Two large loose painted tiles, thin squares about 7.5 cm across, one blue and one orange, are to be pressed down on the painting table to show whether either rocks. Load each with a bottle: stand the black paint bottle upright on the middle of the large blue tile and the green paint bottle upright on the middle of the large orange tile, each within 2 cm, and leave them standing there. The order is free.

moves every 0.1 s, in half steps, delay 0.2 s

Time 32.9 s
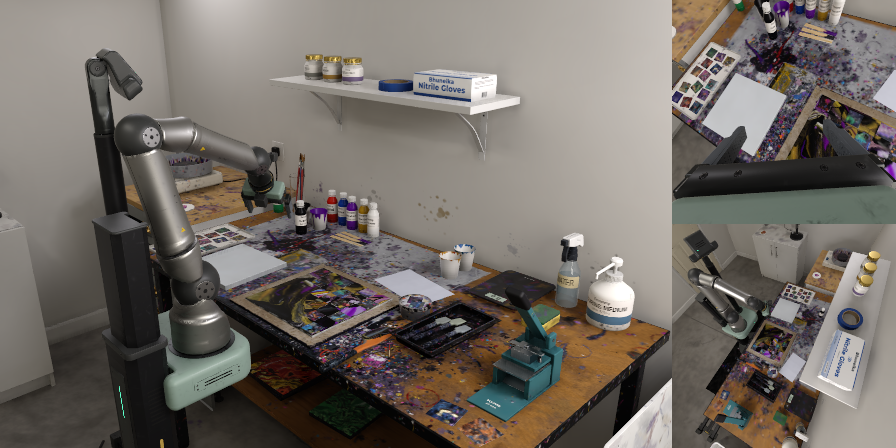C520 R450648681507582557597508477110e393569581

hold
B500502500
B500507500
B500513500
B500520500
B500527500
B500533500
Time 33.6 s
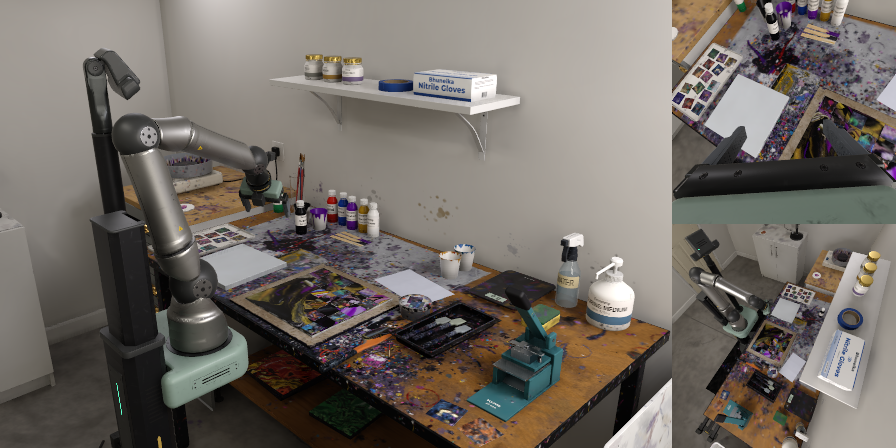C520 R448648684507582557597508477110e391569583

B500538500
B500543501
B500549501
B500554500
B500557500
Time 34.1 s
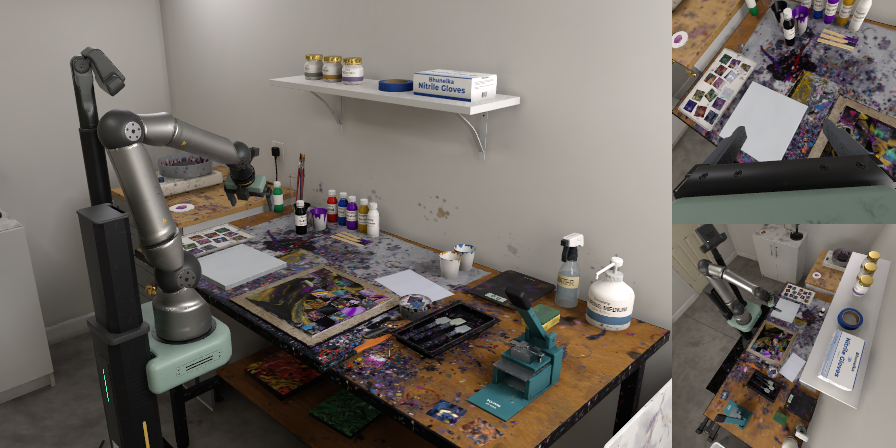C520 R434648699507582557597508478110e378569598

B500560500
B500564501
B500567501
B501568500
B501569500
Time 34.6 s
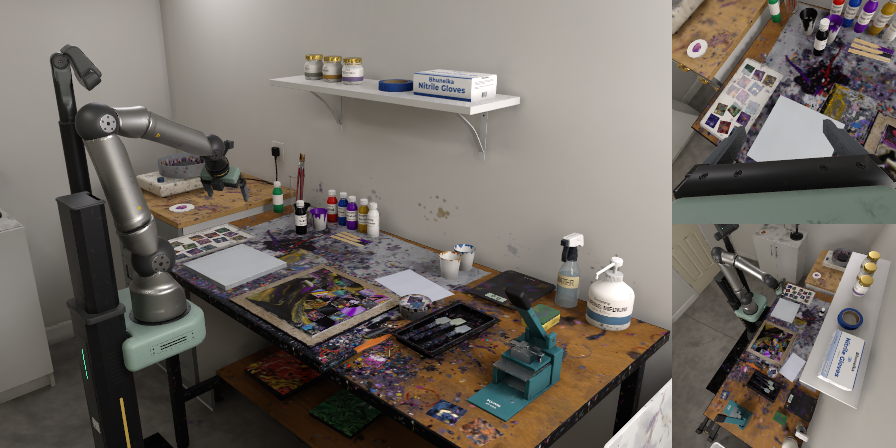C520 R410648724507582557597508478110e356569622

B500570501
B500571501
B500570500
B500568500
B500566501
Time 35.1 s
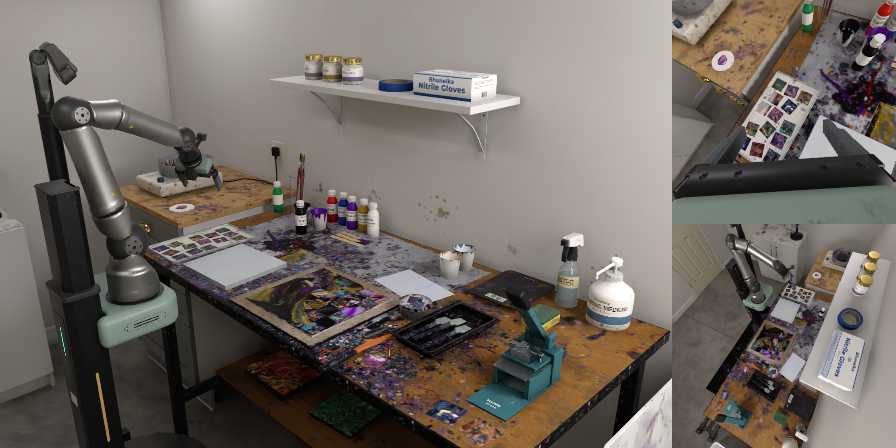C520 R384648754507582557597508478110e330569651

B501564501
B501562500
B500558500
B500553500
B500549500
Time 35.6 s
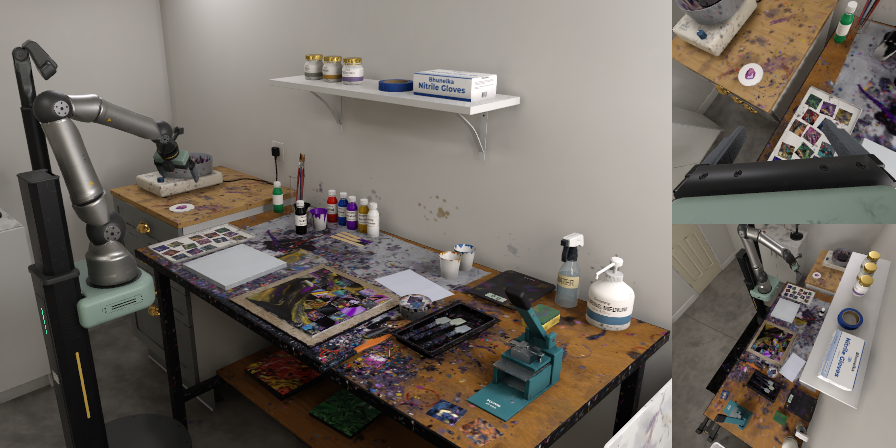C520 R359648781506582557597508478110e305569678

B500544500
B501539501
B501533501
B500527500
B500521500
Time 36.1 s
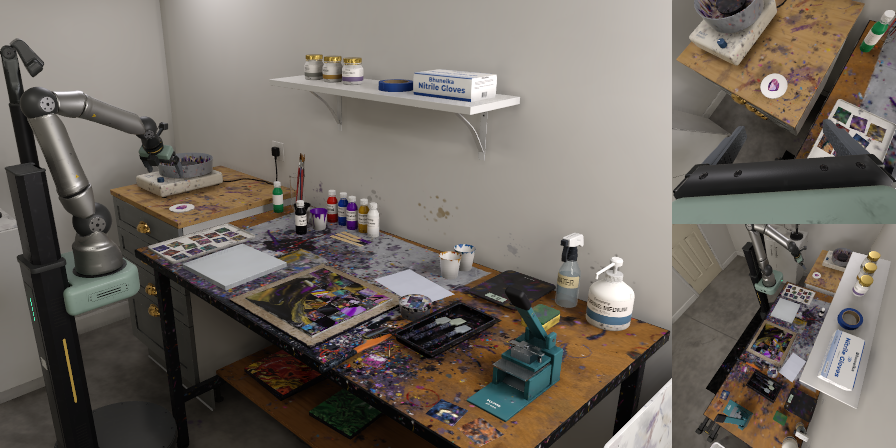C520 R342648800506582557597508478110e287569698

B500514500
B500507500
hold
hold
hold
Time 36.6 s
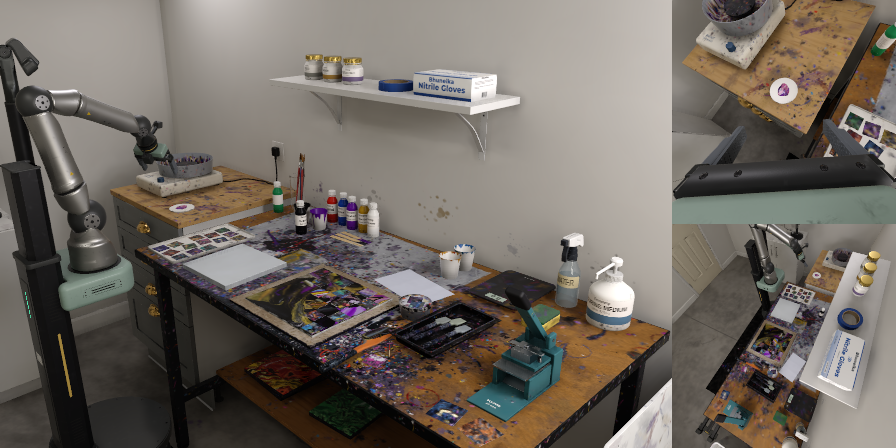C520 R336648806506582557597508478110e280569706

hold
R514496508
R529492518500502500494
R548490529502504501500
R566486538502506501495
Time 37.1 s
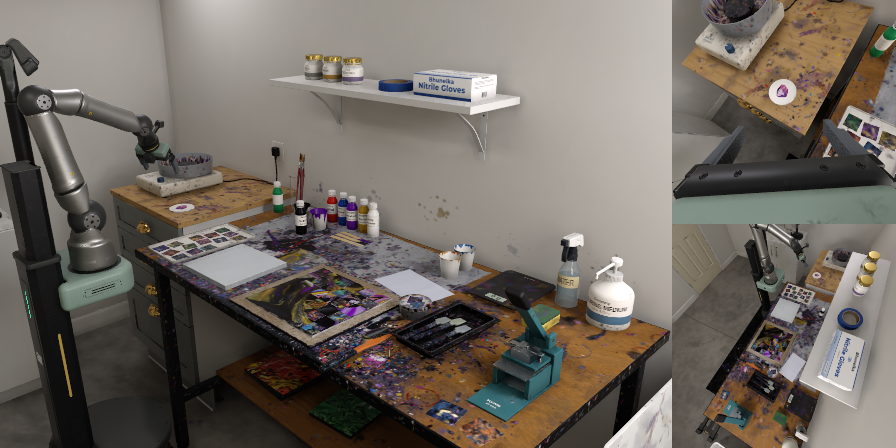C520 R339648807506582557597508478106e281569706

R580488546504508502500
R588490548504510500495
R591494545504512500500
R592500544504514500495
R594506540503516499500
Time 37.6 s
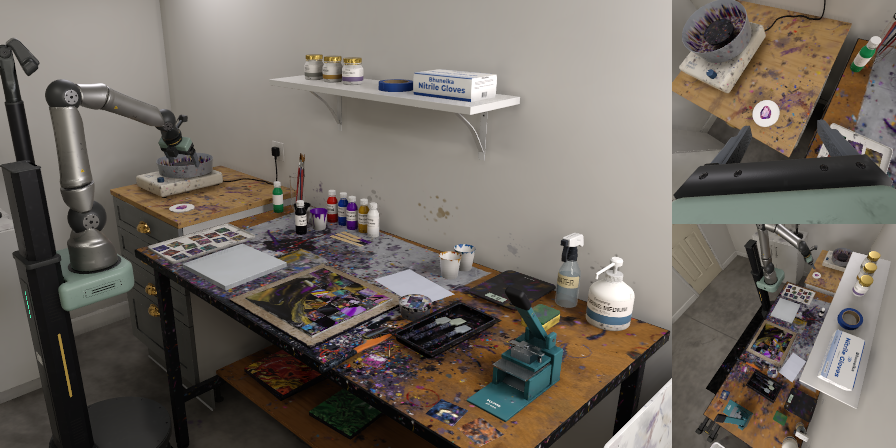C520 R359645818510580559595510471094e297566718

R595510538501516498494
R595516536501516498500
R594520533500516496495
R596524529501516494500
R597530528500516496495
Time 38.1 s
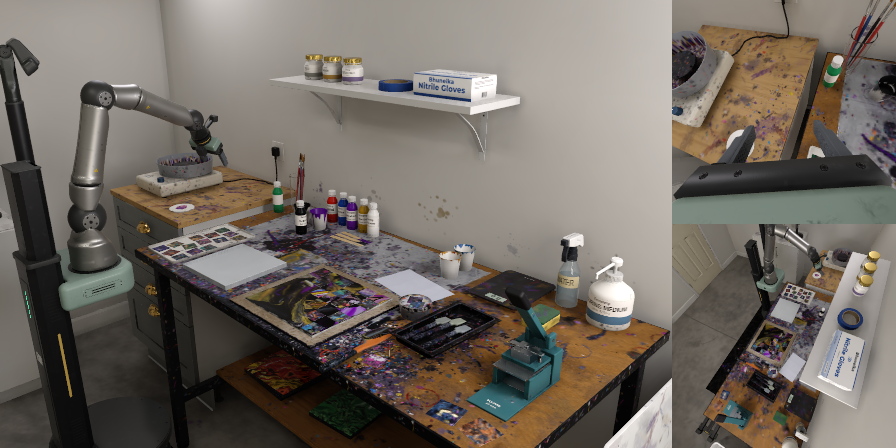C520 R386648829519580557590510457078e317569730

R594534524498516495500
R591536525498514492495
R589538521498512492500
R586542517497510494497
R572538514498508495500
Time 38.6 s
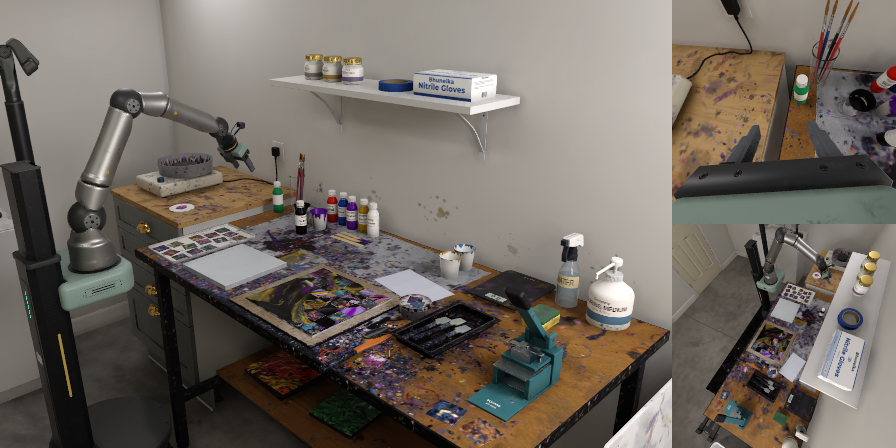C520 R412657836531579552583504445068e334577744

R557532513500506496500
R539522508
R525514504499502497500
R511506501
R502502501
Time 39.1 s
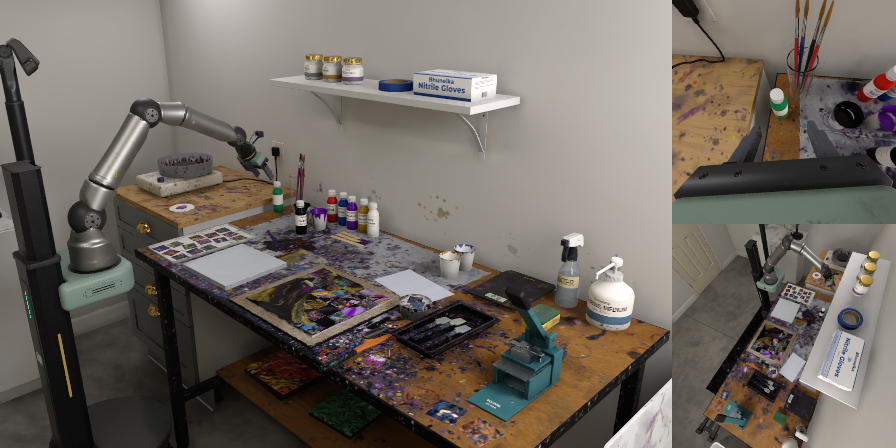C520 R429666840536579550580501440065e345586753

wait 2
E498498
E481485
E452462
E422439
E407427
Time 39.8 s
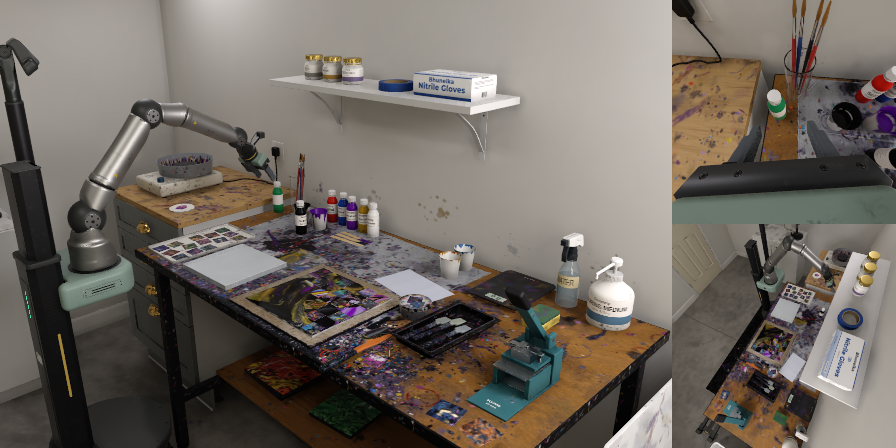C520 R430666840537579549580500440065e346587754

E413432
E440453
hold
hold
hold
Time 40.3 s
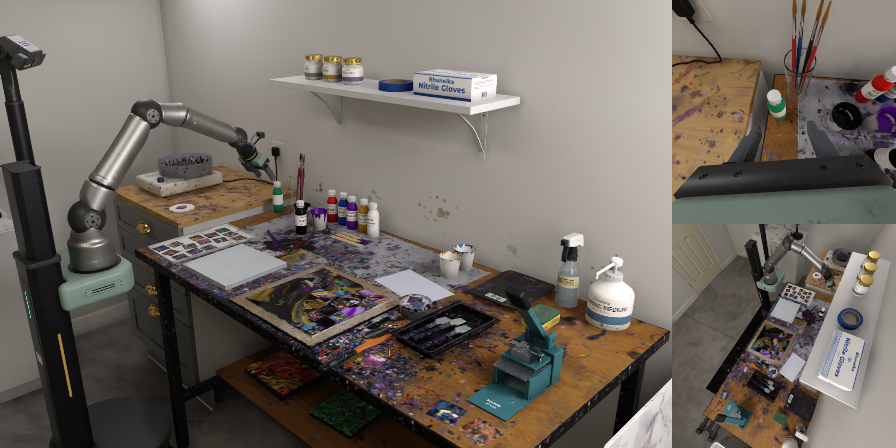C520 R430666840537579549580500440065e346587754

hold
hold
hold
R502508510
R504520522
R510536538e512530538
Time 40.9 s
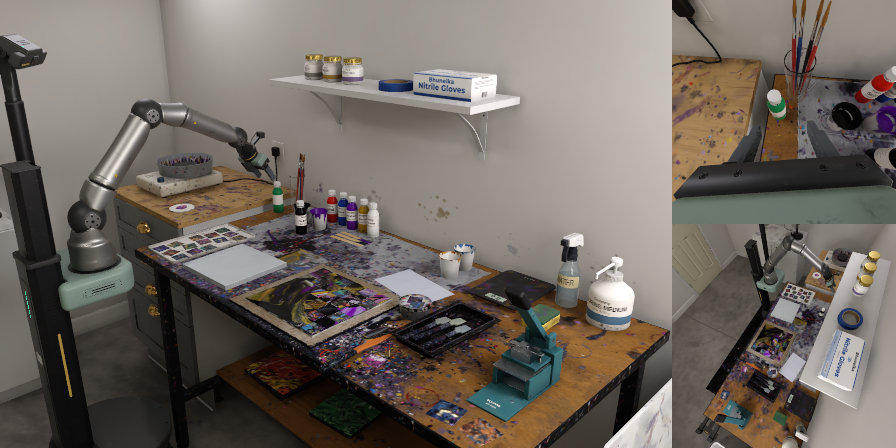C520 R430666840537579549580500440065e346587754

R514548548e515542550
R519558552
R526558548
R526552540
R520542534
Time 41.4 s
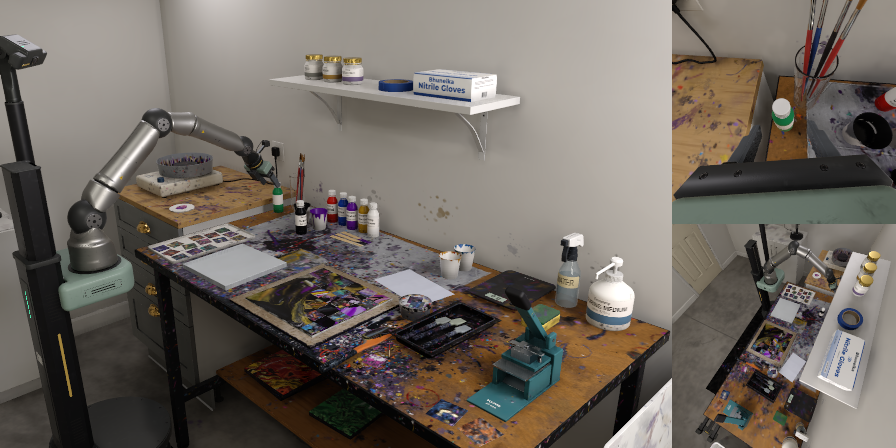C520 R434679852537579549580500440065e350597765

R516530522
R512520512500500500460
R508510506500500500460
R504506504500500500460
R502504502500500500490
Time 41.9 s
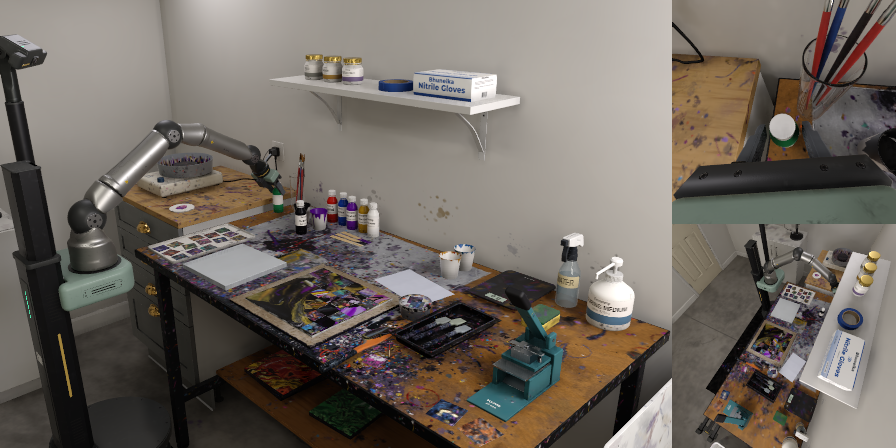C520 R439688859537579549580500440041e356608772

R500504502500500500490
R500504500500500500490
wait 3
R496492496
R490476492
R482454482
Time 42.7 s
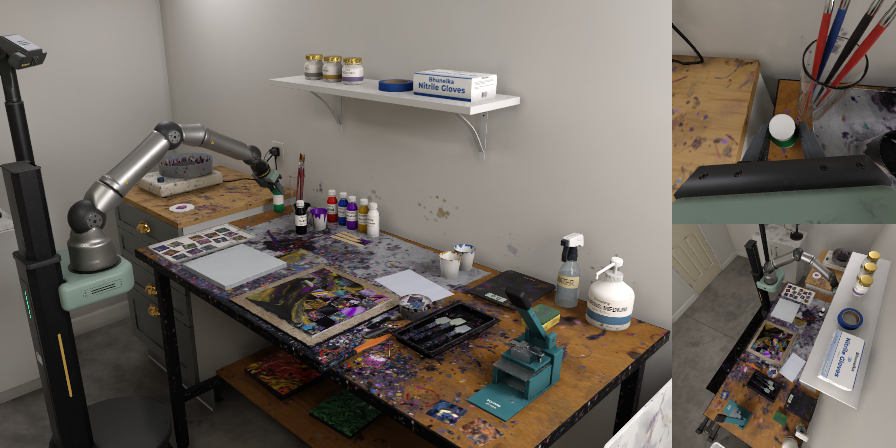C520 R439688859537579549580500440041e356609772

R472442472e462446480
R458438458
R447444449
R443454439
R441462437
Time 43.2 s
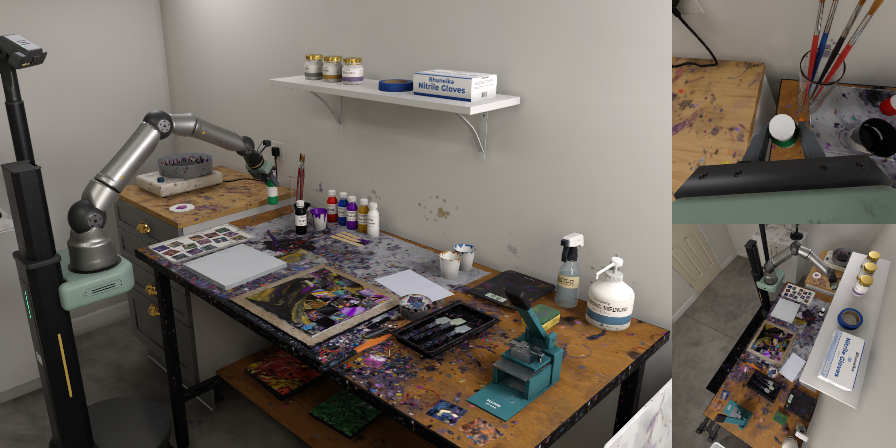C520 R432676853537579549580500440041e348597767

R441464439
R443466441500500500500
R451472449
R460478462
R472486474
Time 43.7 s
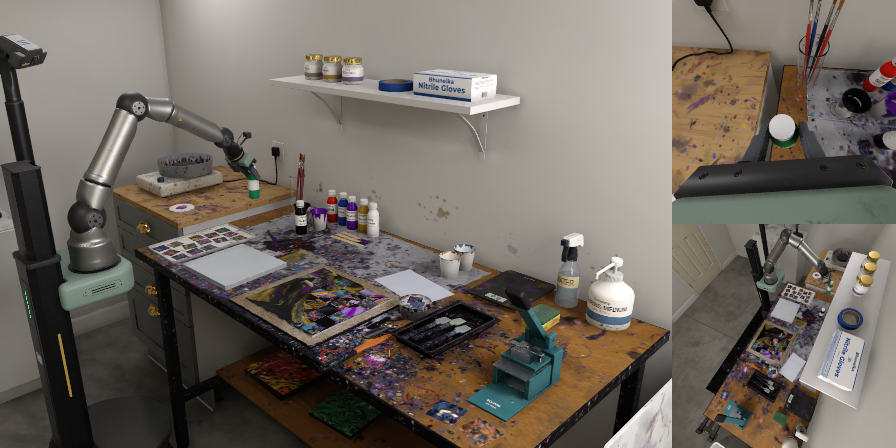C520 R416665836537579549580500440041e334580752

R482490482
R492496492
hold
R500500500
hold
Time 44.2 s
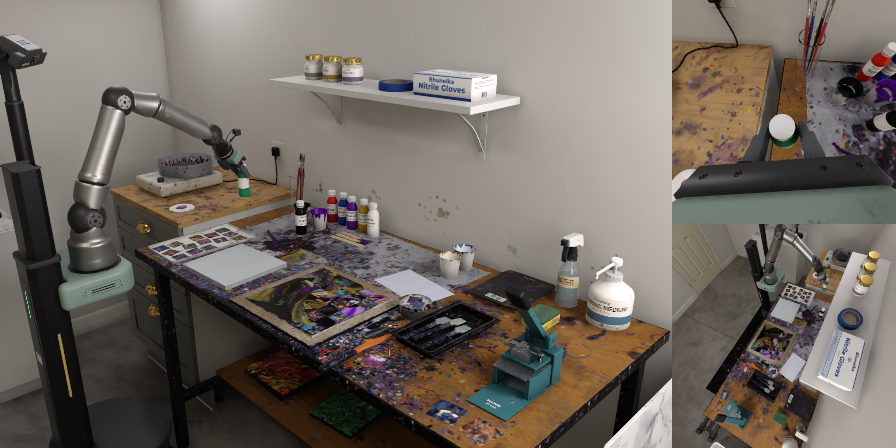C520 R409661829537579549580500440041e327575745

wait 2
B500498500
B500493500
B500487500
B500480500
B500473500
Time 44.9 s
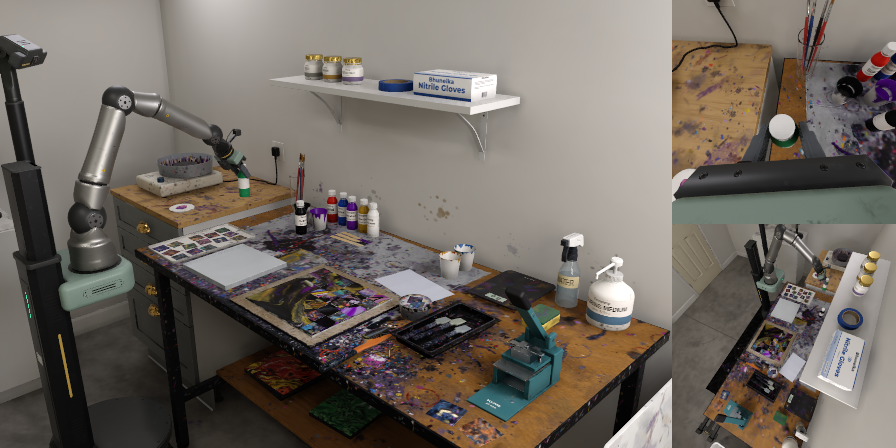C520 R410661828537579549580500440041e328575744

B499467500
B499461500
B500456500
B500451500
B500447500
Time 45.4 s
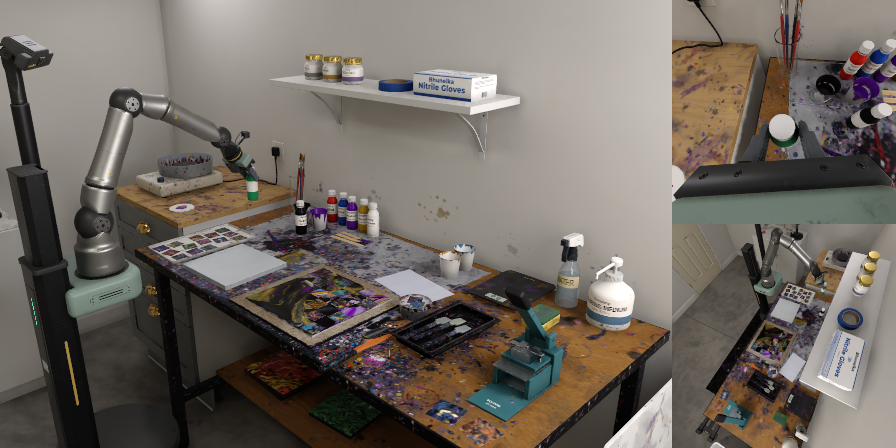C520 R420661816537579549580500440041e339575732

B499442500
B499438499
B500435499
B500434500
B499432500
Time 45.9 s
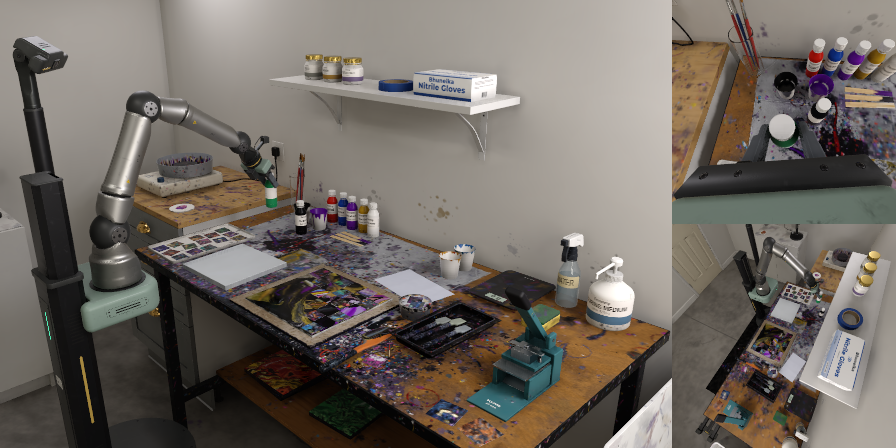C520 R442661793537579549580500440041e360575709

B499430500
B500429500
B500430500
B499432500
B499433500
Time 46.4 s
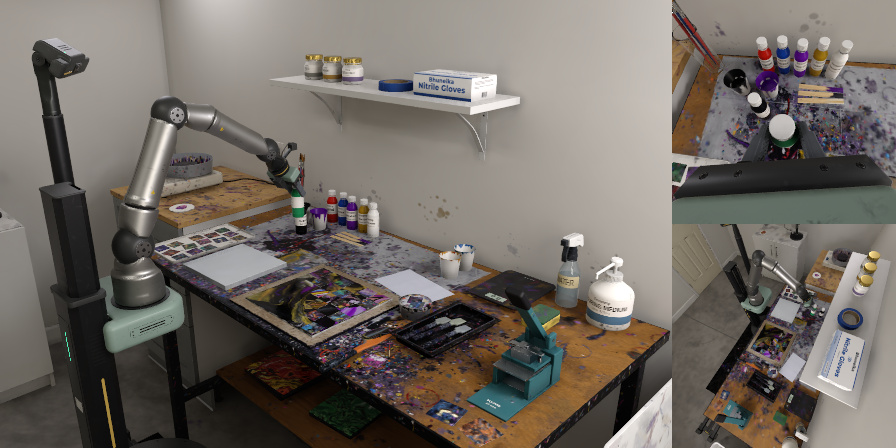C520 R468661764537579549580500440041e386575681

B500435500
B500437500
B500441500
B499445500
B499450499
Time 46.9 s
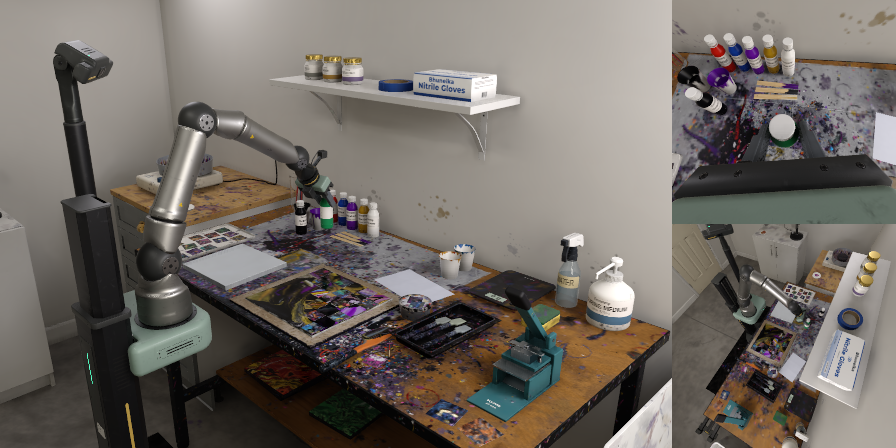C520 R493661737537579549580500440041e411575653

B500455499
B500461500
B500466500
B500472500
B500479500
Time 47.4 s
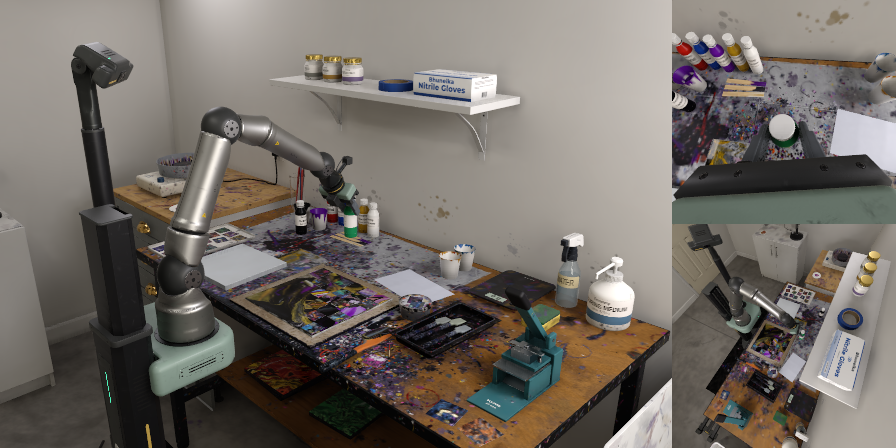C520 R511661716537579549580500440041e429575633

B500486500
B500492500
hold
hold
hold
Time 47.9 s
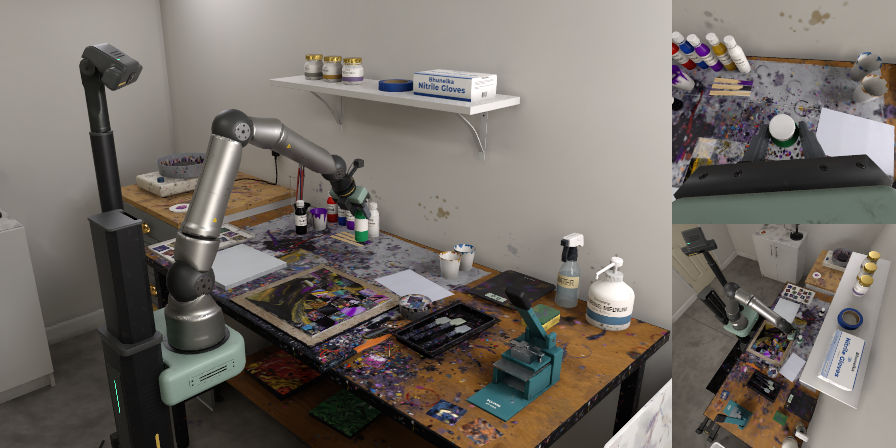C520 R519661708537579549580500440041e436575625

hold
hold
hold
R504500484500502500500
R510502466500504500500
R518502442500508500500
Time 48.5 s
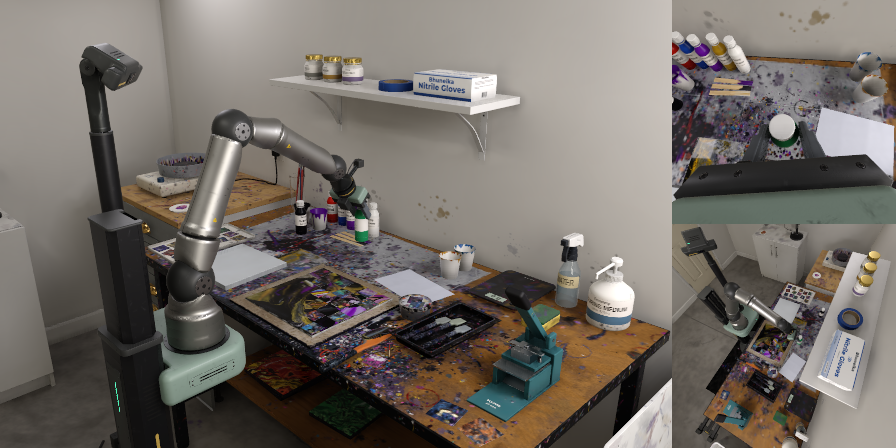C520 R519661708537579549580500440041e436575625

R525504422500512500500
R531502406500514500500
R533504400500516500500
R533504398500518500500
R533504400500520500500
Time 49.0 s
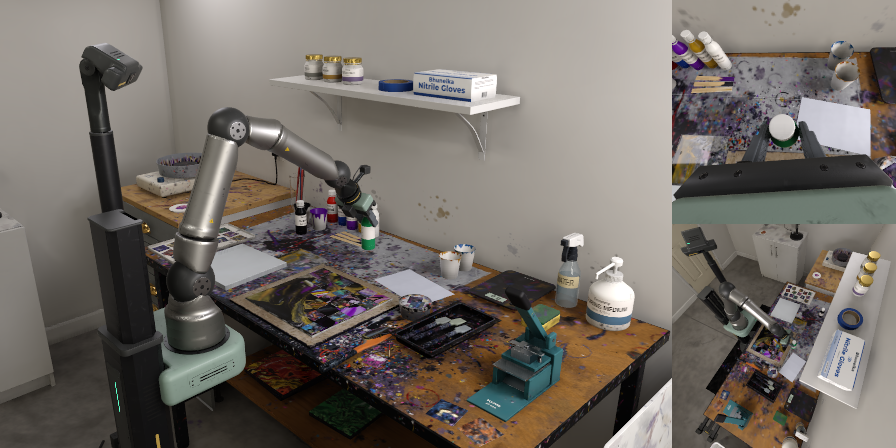C520 R524662691541579546574500433041e435572618

R533504398500520500500
R533502398500520500500
R533502398498520500500
R531504398498520500500
R533502398500522500500
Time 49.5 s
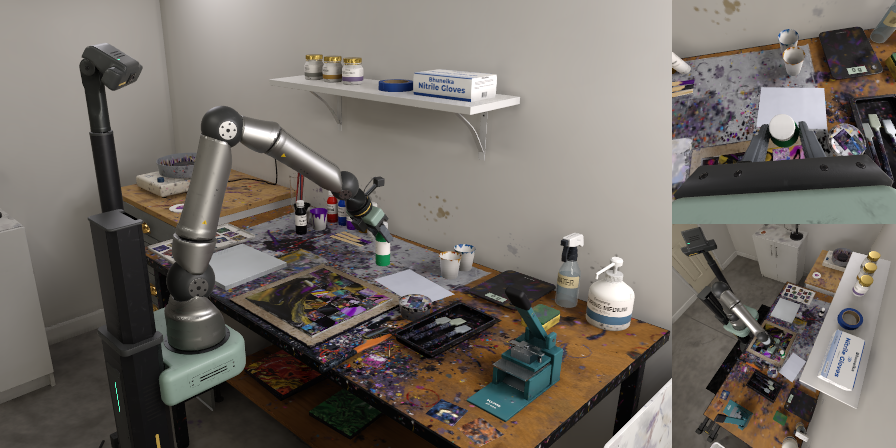C520 R533663662549579538561500420041e433570610

R533502396500524500500
R531504398500524500500
R531502396500524500500
R533502396500524500500
R533502398500524500500
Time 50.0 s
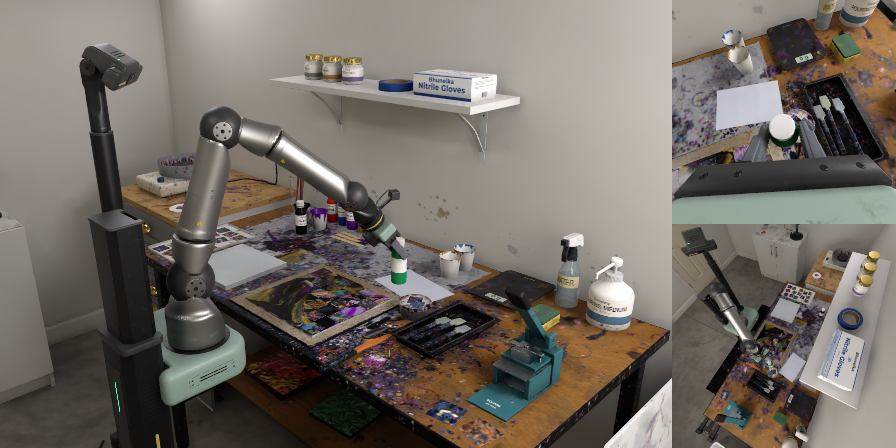C520 R542664633556579526542500409041e434570605

R531502398498526500500
R531502398498526500500
R531502398500522498500e526508482
R531502396500522498500e528510478
R531504396500522500500
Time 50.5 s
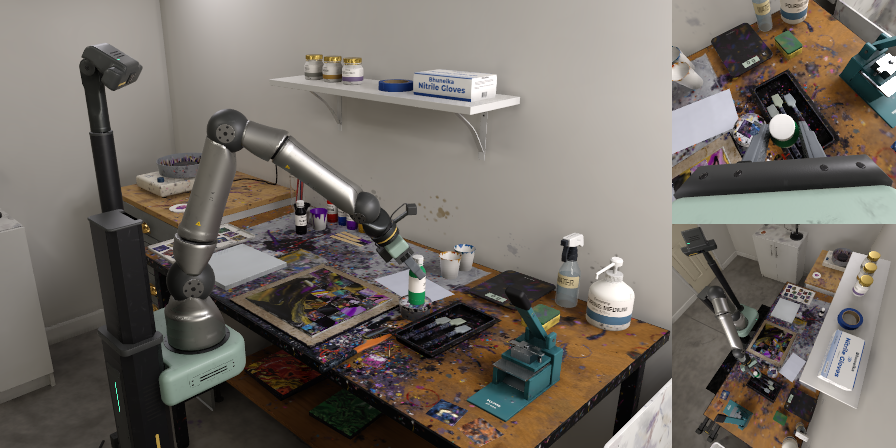C520 R551665605560579512519500402041e439571603

R531504400500520500500
R531506398500520500500
R529508398500520500500
R529510398498520500500
R529510398498518500500
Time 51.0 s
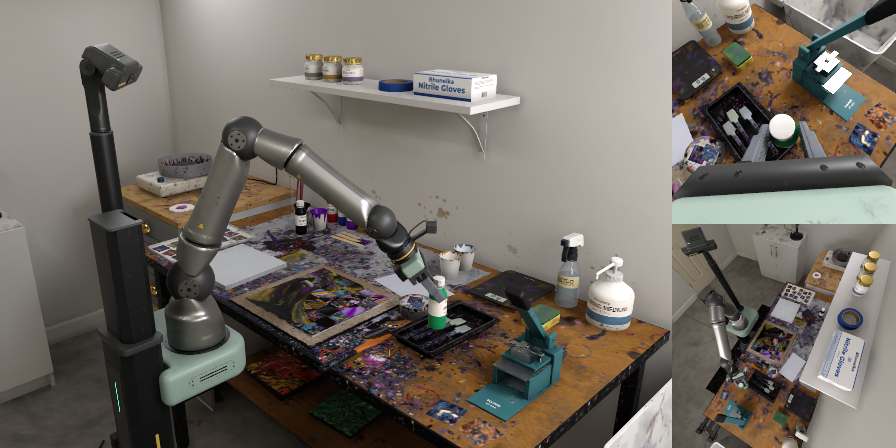C520 R560666576561579500499500400041e449575598

R529512402500518498500
R529514404500516498500
R525514418500514500500
R518512434500510500500
R512508452498506498500
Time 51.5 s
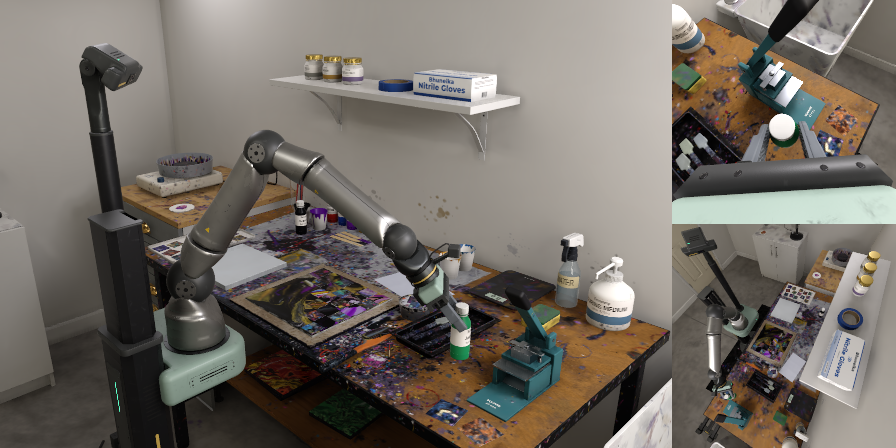C520 R568670548560579489482500402041e461582591

R508506470500504498500
R504502488500502500500
hold
hold
R500500500
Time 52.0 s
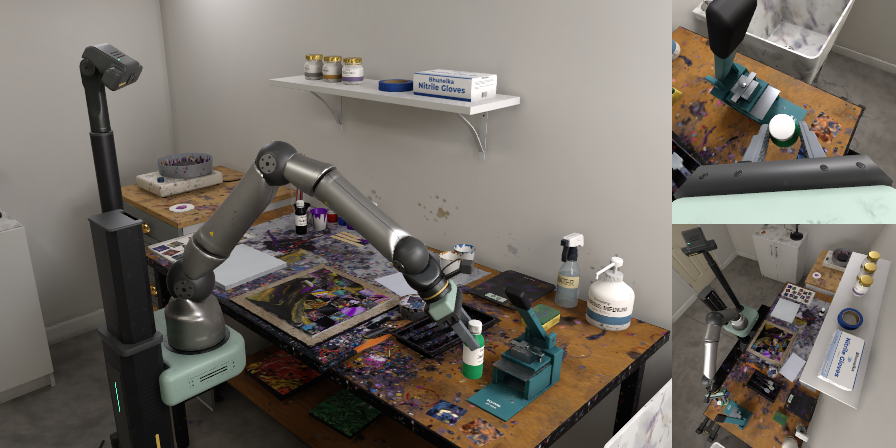C520 R572672536560579485476500403041e467587587

R500500498
R500502486
R500506470
R500510446
R501514428
R499520416e514524440
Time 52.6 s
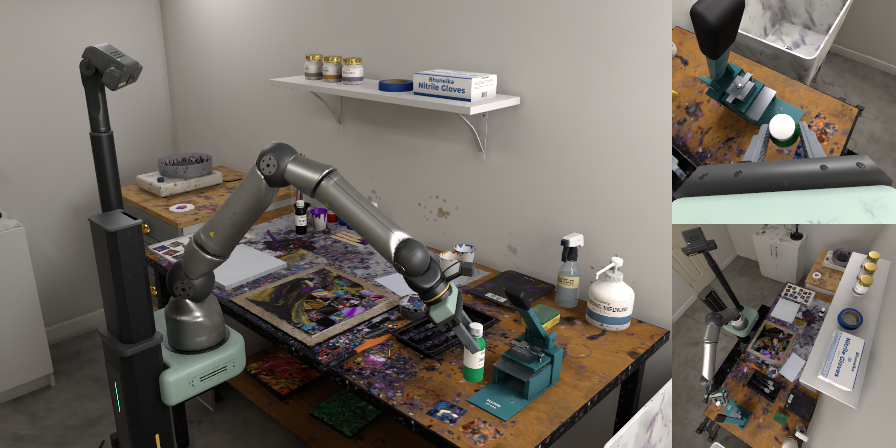C520 R572673532560579485476500403041e468588585

R499526414e514530438
R499534432e514530450
R500542458e512526462
R500538480500502498500
R500532494
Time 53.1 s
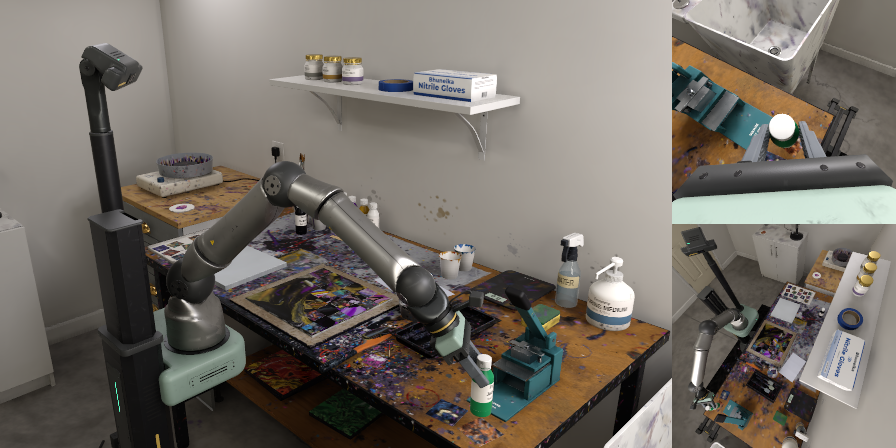C520 R572680512559579485476500403041e472595571

R500524500
R500518500
R498508500
R498504502
hold
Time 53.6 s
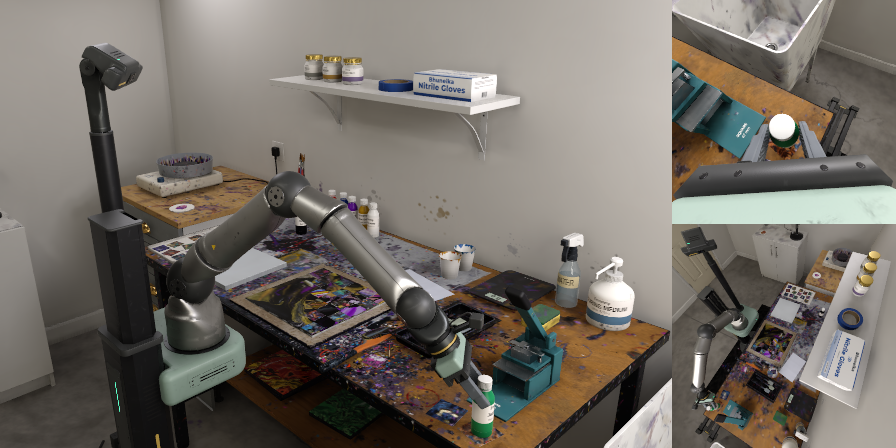C520 R572688509560578485476500403041e474599567

hold
R500504502502500502526
hold
hold
hold
hold
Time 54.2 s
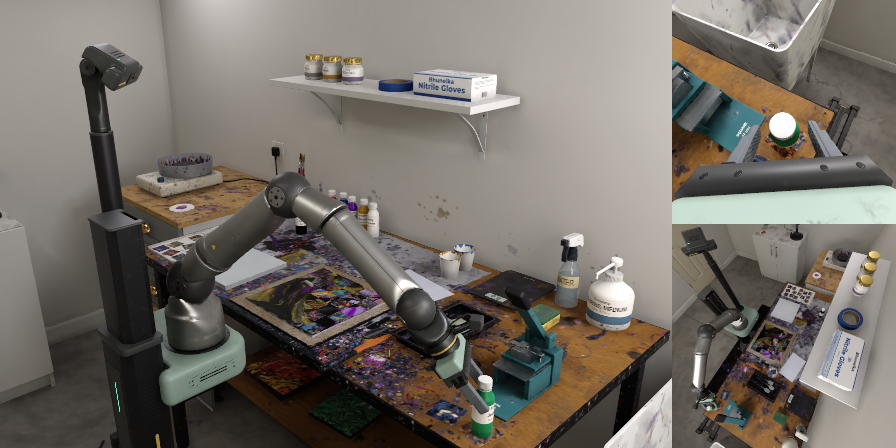C520 R572688509560579485475501403067e474599567

hold
R490486502
R478472506
R462452510
R450436514
R440424520
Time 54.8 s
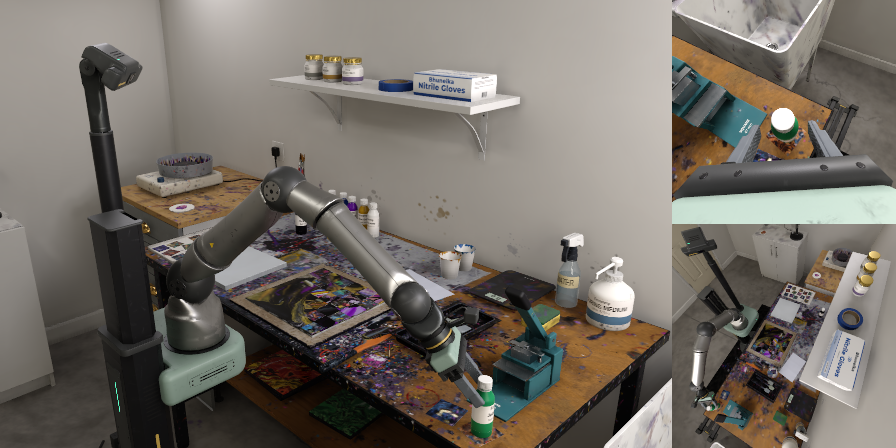C520 R568684510560579485475501403067e472596568

R438426532
R442442554500496500500
R447460576500490500500
R455478592500486502500
R463494602500482502500
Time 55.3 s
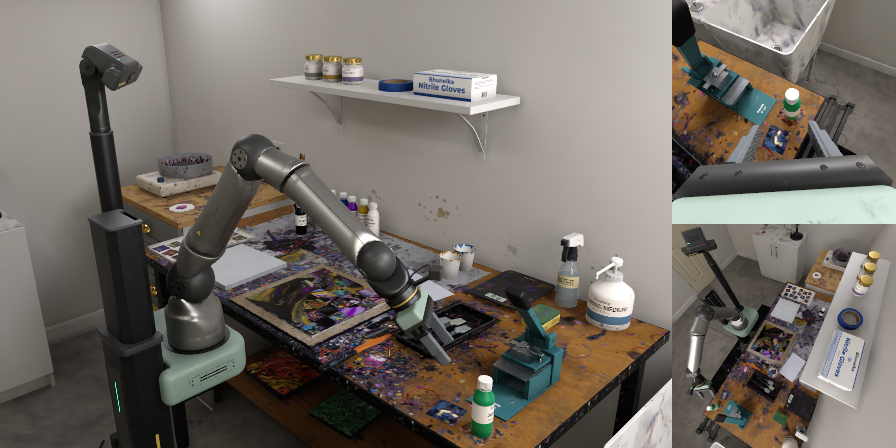C520 R552666520561578486478500403067e455580578

R467500606500480502500
R469500604500480500497
R469500606502482500497
R467500606502484500500
R467500604500484502500
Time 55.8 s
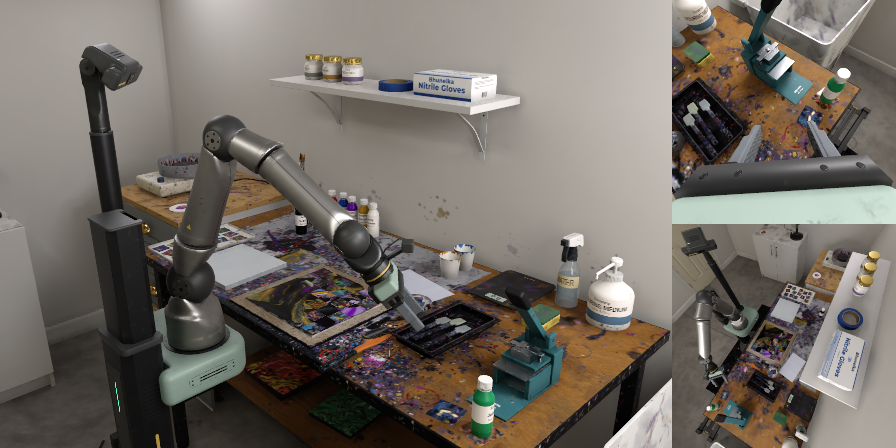C520 R542664549562578497495500400064e439572587

R467500604500484502500
R467500604500482500500
R467500602500482500500
R467500604502480500500
R467498604502478500500
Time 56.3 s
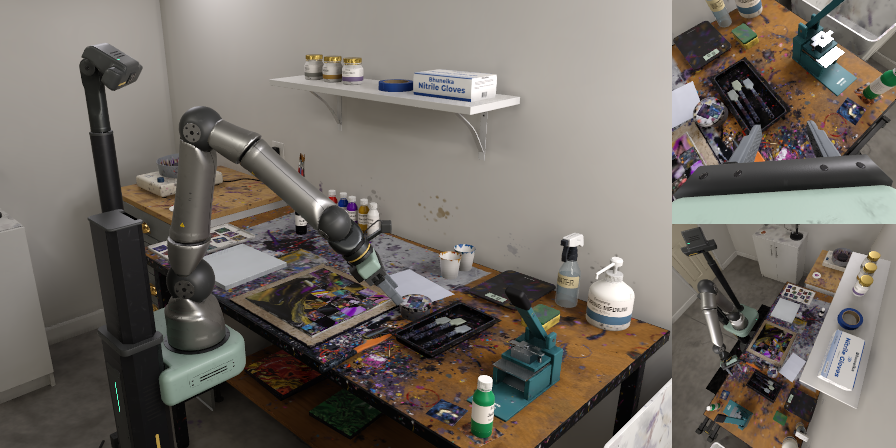C520 R533663578562579506511500401064e425568593

R467498604500478500500
R467500606500476502500
R467500606502476502500
R467498604502476500500
R465498606500474500500
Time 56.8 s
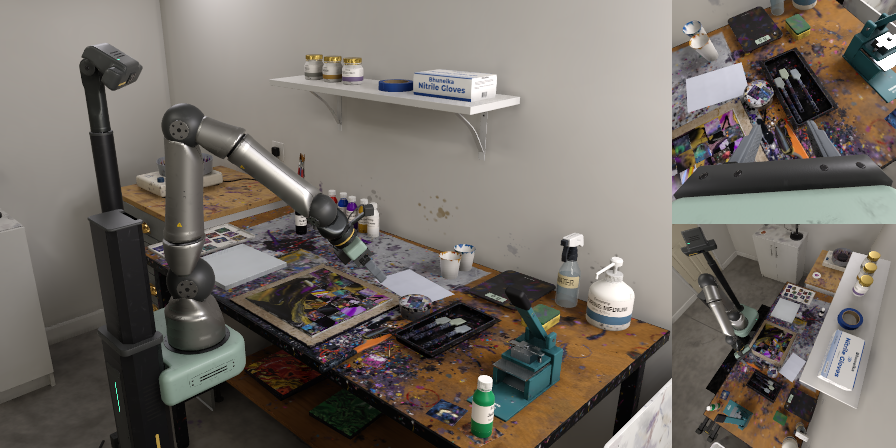C520 R524663607558579520532500405064e415566596

R465498606500474500500
R465498604500474500500
R465498604502476500497
R467498606502476500500
R465498606500474500500
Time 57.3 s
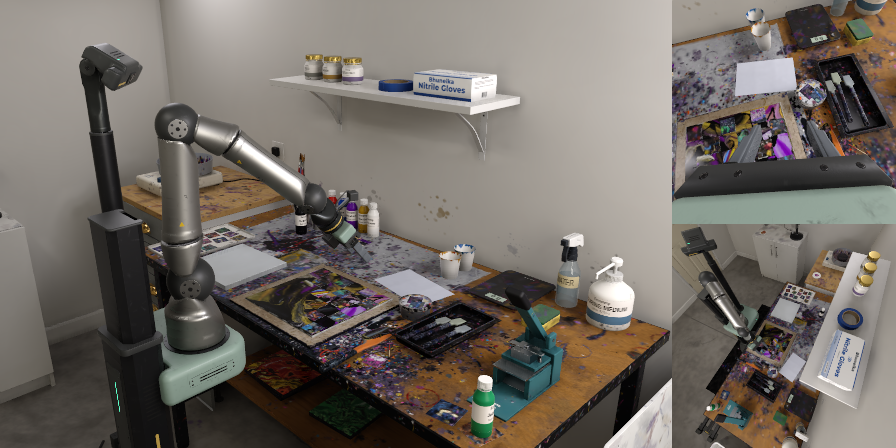C520 R514663637552579533554500416063e411566597

R465498604500474500500
R463498604502474500500
R465500606502474500500
R465498604500476500500
R465498604500476500500
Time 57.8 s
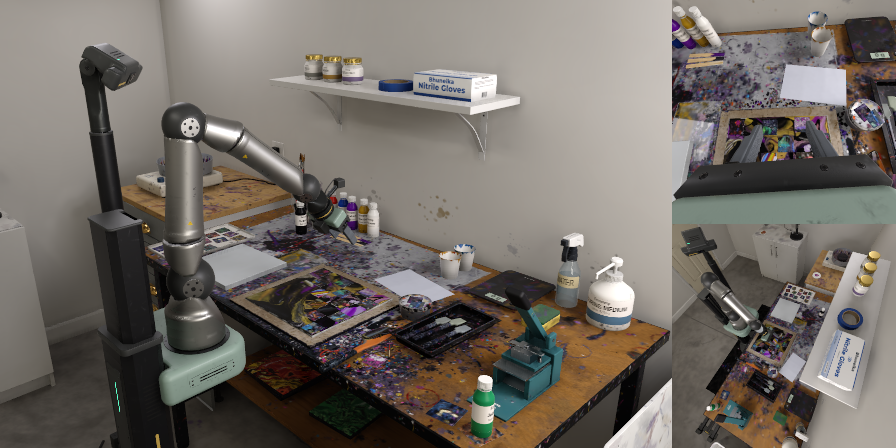C520 R504663666543578545572500431061e414566600

R463498604500474500500
R463498604502476500500
R463498604502476500500
R463498604500476500500e542512532
R465500602500478500500
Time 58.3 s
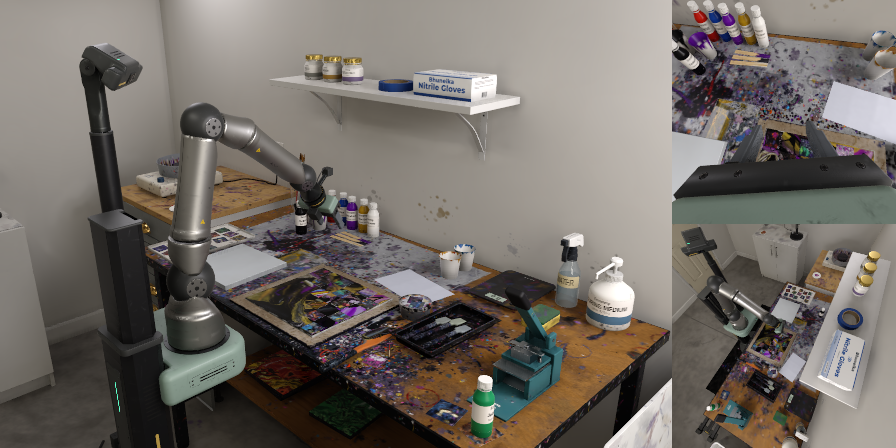C520 R494662695531578554586500450061e423568607

R465498602502480500500
R463498604502480500500
R465500602500480500500
R465502602500482500497
R465502602502484500500
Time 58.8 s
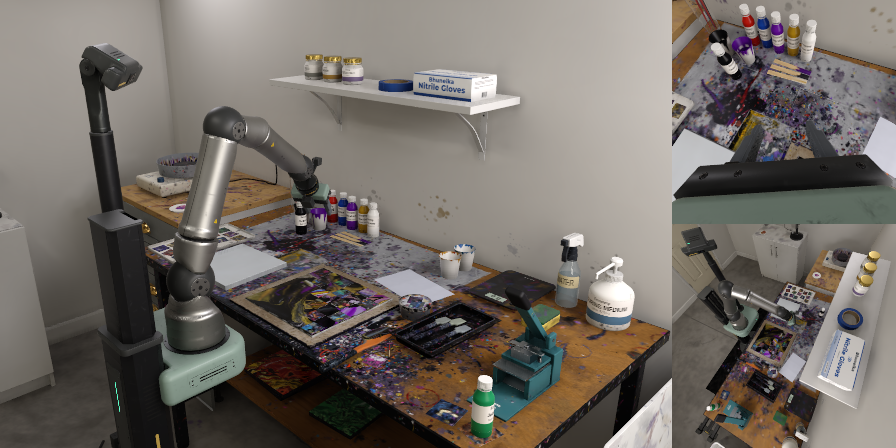C520 R484662724519579559595500469061e433572619

R465504602502482500500
R465506600502482500500
R465508600502484498500e522540566
R465510600500484498500
R467512596500486500500
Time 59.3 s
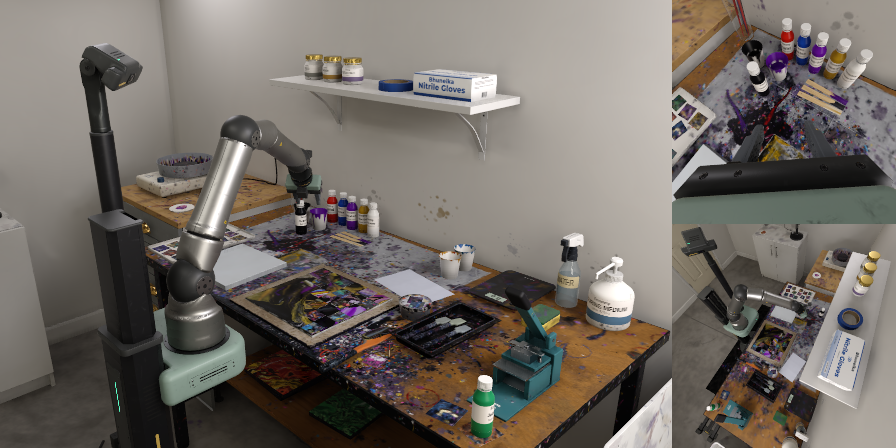C520 R474663753509578562599500486058e439581637

R469512584502488500500
R476508568502490500500
R484506548
R490506530502498500500
R494502514502498500500
